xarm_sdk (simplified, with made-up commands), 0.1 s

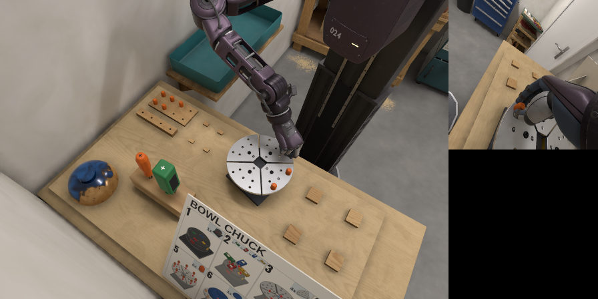R 351 69 132, -1 0 -100, 9 100 0, 10, tips 13 27 104, 20 49 105, 6 50 105, -8 35 48, -18 35 44. Base. Camera 781 266 854, -35 -38 -86, -75 66 2
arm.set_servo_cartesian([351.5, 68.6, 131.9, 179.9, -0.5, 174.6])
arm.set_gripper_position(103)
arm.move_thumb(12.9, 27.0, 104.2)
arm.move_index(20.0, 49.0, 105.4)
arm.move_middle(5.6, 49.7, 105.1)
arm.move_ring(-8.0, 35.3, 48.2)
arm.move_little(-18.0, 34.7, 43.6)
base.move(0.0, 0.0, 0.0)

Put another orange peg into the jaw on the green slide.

arm.set_servo_cartesian([351.5, 68.6, 132.0, 179.9, -0.5, 174.6])
arm.set_gripper_position(0)
arm.move_thumb(13.8, 33.8, 102.8)
arm.move_index(19.3, 45.4, 104.4)
arm.move_middle(5.4, 45.9, 103.5)
arm.move_ring(-8.2, 34.6, 49.0)
arm.move_little(-17.7, 34.7, 43.5)
base.move(-0.1, 0.1, 0.0)
